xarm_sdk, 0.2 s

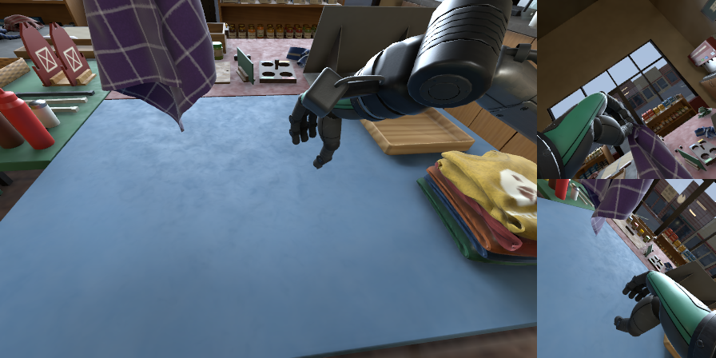R 495 -113 152, 14 4 -99, 93 35 14, 44, tips 15 17 124, 21 77 126, 4 77 125, -13 77 122, -28 79 109. L 600 114 583, 80 -19 -58, -56 12 -82, 0, tips 16 -45 122, 21 -56 125, 4 -55 124, -12 -52 122, -28 -53 109. Base. Head -6 30. Camera 204 -10 379, 70 -9 -71, -10 -99 3
right.set_servo_cartesian([495.4, -112.7, 152.4, 171.8, 0.7, 110.5])
right.set_gripper_position(392)
right.move_thumb(15.0, 17.3, 124.3)
right.move_index(21.3, 76.5, 125.6)
right.move_middle(3.7, 76.7, 125.4)
right.move_ring(-12.6, 77.0, 121.7)
right.move_little(-27.9, 79.0, 109.4)
left.set_servo_cartesian([600.3, 113.6, 582.7, -125.2, -0.5, -102.9])
left.set_gripper_position(0)
left.move_thumb(15.6, -45.1, 121.7)
left.move_index(21.4, -56.0, 125.0)
left.move_middle(3.8, -54.6, 124.4)
left.move_ring(-12.1, -51.8, 121.6)
left.move_little(-27.6, -53.5, 109.2)
base.move(0.0, 0.0, 0.0)
head.move(-6.0, 29.9)

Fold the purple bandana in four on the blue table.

right.set_servo_cartesian([495.5, -112.4, 152.2, 171.8, 0.7, 110.5])
right.set_gripper_position(394)
right.move_thumb(15.1, 17.2, 124.3)
right.move_index(21.3, 76.6, 125.6)
right.move_middle(3.8, 76.0, 125.3)
right.move_ring(-12.6, 76.5, 121.8)
right.move_little(-27.8, 78.3, 109.4)
left.set_servo_cartesian([600.0, 113.9, 582.9, -125.2, -0.5, -102.9])
left.set_gripper_position(5)
left.move_thumb(16.6, -55.0, 117.7)
left.move_index(20.2, -48.4, 122.1)
left.move_middle(4.0, -53.6, 123.5)
left.move_ring(-12.1, -51.7, 121.6)
left.move_little(-27.6, -53.4, 109.2)
